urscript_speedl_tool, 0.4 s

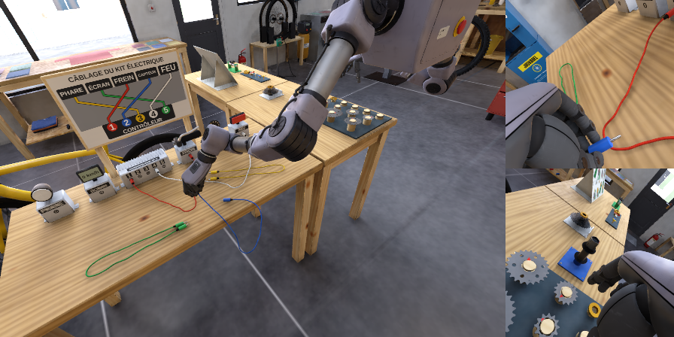R 490 458 1285, -2 100 -2, -58 0 82, 96, tips 15 -12 123, 26 105 124, 5 106 125, -16 106 122, -40 102 103. L -249 595 617, -1 100 2, 81 0 58, 7, tips 16 -37 123, 22 -60 124, 5 -59 124, -12 -43 56, -28 -40 51. Base. Camera 672, -5 63 77, 100 7 0

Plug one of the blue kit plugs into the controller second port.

speedl(in_tool([0.000, 0.000, 0.000, 0.00, 0.00, 0.00]), a=5) # right
rq_move(0) # right
set_thumb([0.000, 0.000, 0.000]) # right
set_index([0.000, 0.000, 0.000]) # right
set_middle([0.000, 0.000, 0.000]) # right
set_ring([0.000, 0.000, 0.000]) # right
set_little([0.000, 0.000, 0.000]) # right
speedl(in_tool([0.000, 0.000, 0.000, 0.00, 0.00, 0.00]), a=5) # left
rq_move(255) # left
set_thumb([0.000, 0.000, 0.000]) # left
set_index([0.000, 0.000, 0.000]) # left
set_middle([0.000, 0.000, 0.000]) # left
set_ring([0.000, 0.000, 0.000]) # left
set_little([0.000, 0.000, 0.000]) # left
set_base([0.115, 0.114, -0.003])
